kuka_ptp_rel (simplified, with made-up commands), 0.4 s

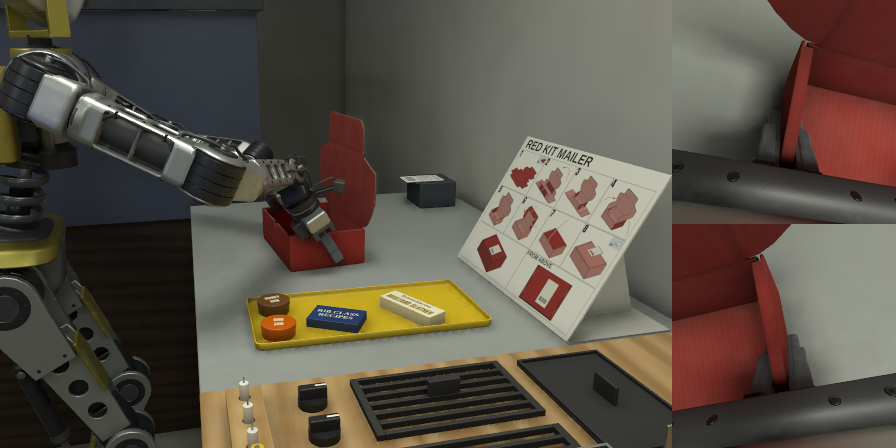R joints 62 25 -84 81 39 -64 65, 570 -102 26, 51 1 -86, 2 -100 -1, 9. L joints 49 29 -67 85 28 -68 56, 573 144 29, 55 1 -83, 2 -100 0, 9. Torso joints 419. Base. Camera 178 -1295 465, 30 91 -28, 95 -32 -1

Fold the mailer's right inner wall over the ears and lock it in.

R: PTP_REL {A1 0.98, A2 -0.30, A3 1.36, A4 -6.82, A5 3.53, A6 2.89, A7 -5.60}
R: GRIP(28.5)
L: PTP_REL {A1 3.10, A2 -6.97, A3 0.24, A4 -10.53, A5 1.21, A6 2.59, A7 -3.88}
L: GRIP(27.9)
